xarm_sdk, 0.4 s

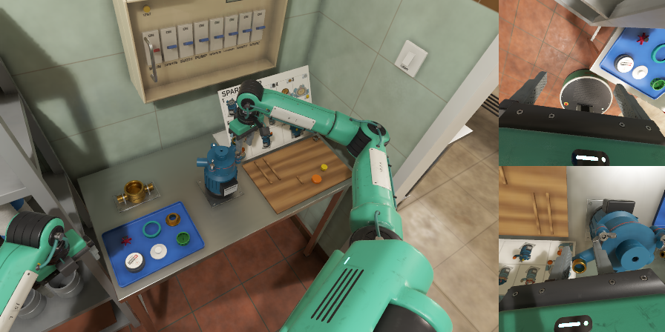R 574 -453 208, 0 0 -100, 13 99 0, 36. L 608 156 205, 0 0 -100, 0 -100 0, 110. Base. Camera 155 158 996, 34 -54 -77, -78 -62 9
right.set_servo_cartesian([574.4, -452.8, 208.2, 179.7, 0.2, 172.3])
right.set_gripper_position(278)
left.set_servo_cartesian([608.5, 155.6, 204.9, -179.9, 0.1, 0.0])
left.set_gripper_position(850)
base.move(0.0, 0.0, 0.0)

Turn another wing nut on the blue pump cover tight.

right.set_servo_cartesian([543.8, -438.9, 209.2, 179.9, 0.1, 172.4])
right.set_gripper_position(276)
left.set_servo_cartesian([609.1, 155.1, 204.6, -179.9, 0.1, 0.0])
base.move(0.6, -0.3, 0.0)
